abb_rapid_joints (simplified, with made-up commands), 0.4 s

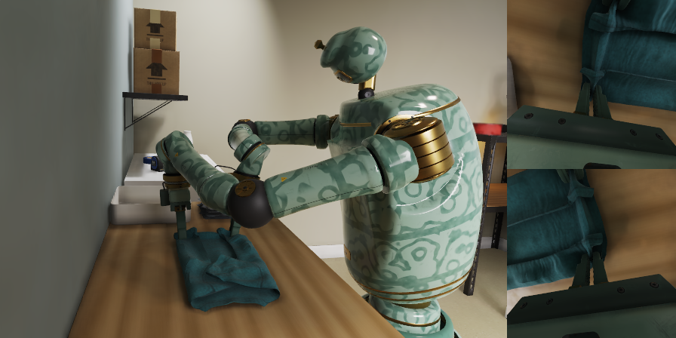R joints 104 20 -96 118 -139 102 56, 454 -23 20, 18 4 -98, 21 -98 0, 8. L joints 83 1 -58 68 113 -141 -57, 583 3 20, -9 -1 -100, -20 98 1, 8. Torso joints 160. Base. Camera 449 905 337, -4 -99 -16, -100 3 5
T_ROB_R: MoveAbsJ [103.7,19.7,-95.8,118.1,-139.3,102.2,55.9], v10, fine, tool0;
T_ROB_R: g_MoveTo 7.8;
T_ROB_L: MoveAbsJ [83.1,0.7,-57.6,68.3,113.2,-141.1,-57.2], v10, fine, tool0;
T_ROB_L: g_MoveTo 8.1;
Set_torso [160.0];
Set_base [0.0,0.0,0.0];

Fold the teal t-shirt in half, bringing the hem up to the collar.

T_ROB_R: MoveAbsJ [107.3,17.1,-94.2,117.2,-136.4,106.0,55.4], v80, fine, tool0;
T_ROB_R: g_MoveTo 3.2;
T_ROB_L: MoveAbsJ [86.4,4.3,-59.2,72.8,119.3,-140.7,-54.3], v80, fine, tool0;
T_ROB_L: g_MoveTo 8.0;
